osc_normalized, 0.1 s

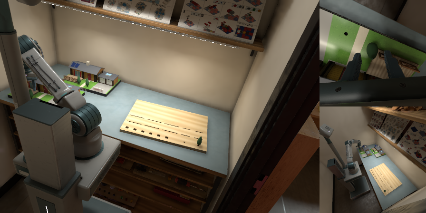R 336 561 93, 1 2 -100, -49 87 1, 42. Base. Camera -570 -437 854, 82 17 -55, 29 -94 15

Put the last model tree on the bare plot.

[0.004, -0.065, 0.060, 0.001, 0.000, -0.007, 0.24, 0.000, 0.000, 0.000]
